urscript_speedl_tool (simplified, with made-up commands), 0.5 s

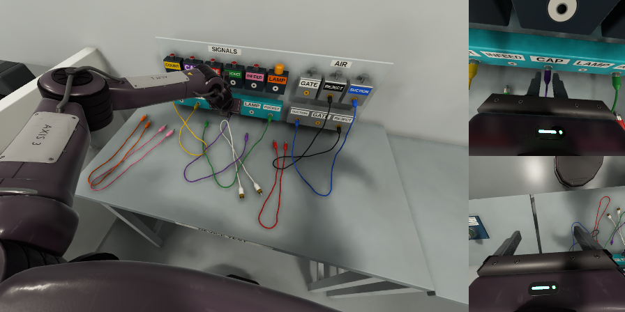R 441 202 112, 0 100 0, -97 0 24, 110. L -16 514 638, 16 77 62, 97 0 -24, 23. Base. Head 14 52. Camera 582, 0 79 61, 100 0 0

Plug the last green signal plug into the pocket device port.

right: speedl(in_tool([0.002, 0.000, -0.001, 0.00, 0.00, 0.00]), a=5)
right: rq_move(0)
left: speedl(in_tool([-0.068, -0.094, -0.129, 0.06, 0.01, -0.06]), a=5)
left: rq_move(201)
set_base([0.000, 0.000, 0.000])
set_head([0.00, 0.00])
